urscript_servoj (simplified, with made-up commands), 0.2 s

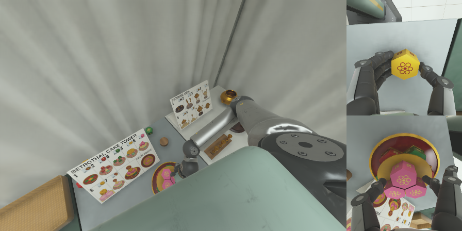R joints 56 41 -116 129 -45 -51 -4, 226 -102 136, 8 20 -98, -95 31 -1, 79, tips 0 -49 145, 23 92 138, 0 48 147, -23 96 135. L joints 24 68 -121 117 7 -48 11, 58 312 32, -1 1 -100, -9 100 1, 53, tips 0 38 145, 23 -31 147, 0 -33 147, -23 -31 147. Torso joints 924. Base. Camera 121 -31 884, 56 -26 -79, -42 -91 0
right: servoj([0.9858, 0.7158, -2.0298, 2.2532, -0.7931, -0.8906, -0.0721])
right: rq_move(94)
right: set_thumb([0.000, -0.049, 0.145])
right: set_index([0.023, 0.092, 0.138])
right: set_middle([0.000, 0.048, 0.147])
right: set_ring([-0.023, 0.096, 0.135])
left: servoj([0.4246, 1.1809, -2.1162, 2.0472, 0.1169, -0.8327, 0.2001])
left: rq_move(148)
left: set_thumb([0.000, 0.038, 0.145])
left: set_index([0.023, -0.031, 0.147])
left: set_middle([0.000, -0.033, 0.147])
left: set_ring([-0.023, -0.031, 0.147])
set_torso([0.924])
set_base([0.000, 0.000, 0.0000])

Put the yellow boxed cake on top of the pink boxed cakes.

right: servoj([1.0323, 0.7231, -2.0046, 2.3214, -0.9201, -0.8754, 0.0545])
right: rq_move(85)
right: set_thumb([0.000, -0.052, 0.145])
right: set_index([0.023, 0.103, 0.129])
right: set_middle([0.000, 0.050, 0.147])
right: set_ring([-0.023, 0.101, 0.130])
left: servoj([0.4232, 1.1803, -2.1167, 2.0456, 0.1190, -0.8321, 0.1988])
left: rq_move(180)
left: set_thumb([0.000, 0.029, 0.144])
left: set_index([0.023, -0.029, 0.146])
left: set_middle([0.000, -0.027, 0.146])
left: set_ring([-0.023, -0.028, 0.146])
set_base([0.000, 0.000, -0.0001])
